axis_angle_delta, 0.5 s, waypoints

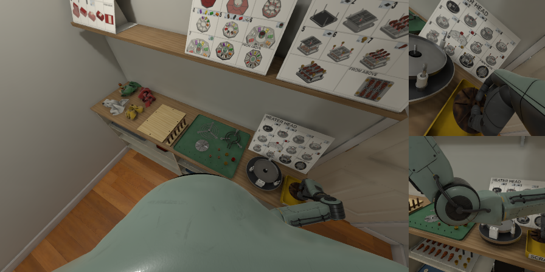R 230 -596 944, 0 0 -100, 81 -59 0, 6, tips 22 37 129, 24 70 131, 8 54 76, -13 52 68. Base. Camera 101 -7 1807, 56 -5 -83, -10 -100 0

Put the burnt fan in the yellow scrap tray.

position: 0.2 -0.3 -3.7; rotation: -0.28 0.31 -0.91 0.1; gripper: 0.0; thumb: 0.1 1.2 -0.6; index: 0.2 -1.2 -0.6; middle: 0.0 0.0 0.0; ring: 0.0 0.0 0.0
base: 0.0 0.0 0.0
